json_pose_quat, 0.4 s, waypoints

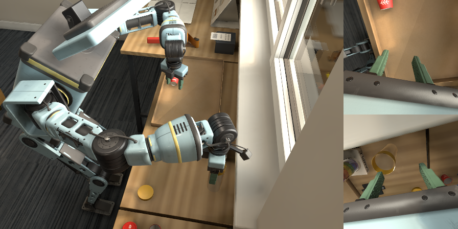R 658 -302 171, -1 1 -100, 0 -100 -1, 78. L 450 155 120, 0 12 -99, 93 -37 -4, 53. Base. Camera 614 -846 1002, -12 67 -73, 98 17 0
{"right": {"position": [0.658, -0.302, 0.171], "rotation": [0.004, -1.000, -0.002, 0.004], "gripper": 0.078}, "left": {"position": [0.450, 0.155, 0.120], "rotation": [0.049, -0.828, -0.558, -0.033], "gripper": 0.053}, "base": [0.000, 0.000, 0.000]}

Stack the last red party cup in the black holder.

{"right": {"position": [0.658, -0.301, 0.173], "rotation": [0.004, -1.000, -0.002, 0.003]}, "left": {"position": [0.429, 0.289, 0.070], "rotation": [0.066, -0.698, -0.710, -0.065]}}
